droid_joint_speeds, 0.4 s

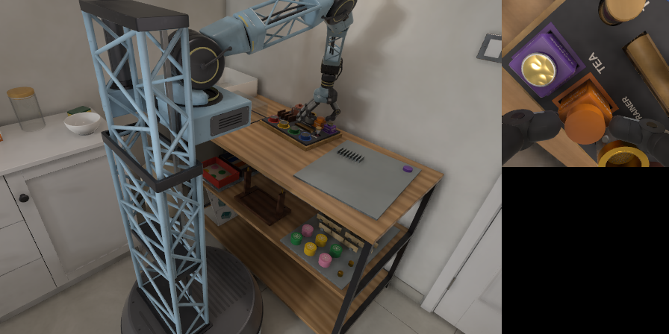R joints 14 70 32 76 -44 46 -102, 857 74 847, 2 1 -100, -69 72 -1, 44, tips 0 -35 158, 30 111 168, 0 32 159, -30 110 168. Torso joints 635. Base. Camera -412 -721 1499, 59 59 -55, 73 -68 5

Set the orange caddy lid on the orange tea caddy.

[0.13, -0.16, 0.10, 0.09, 0.01, 0.11, -0.05, 0.72, 0.000, 0.002, -0.002, 0.000, 0.002, -0.004, 0.000, 0.004, 0.001, 0.000, 0.005, -0.004, 0.001, 0.000, 0.000, 0.000]
